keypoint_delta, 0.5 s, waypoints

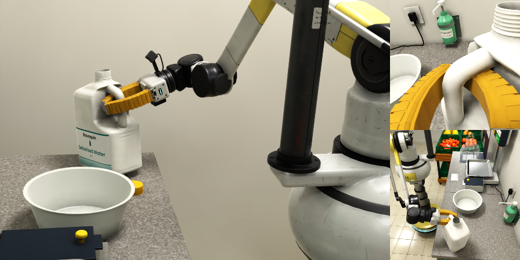R -207 478 1485, -85 32 -42, -44 -1 90, 0. Camera 671, 2 33 94, 100 -5 0

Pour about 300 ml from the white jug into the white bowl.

R503435498488491513487488523
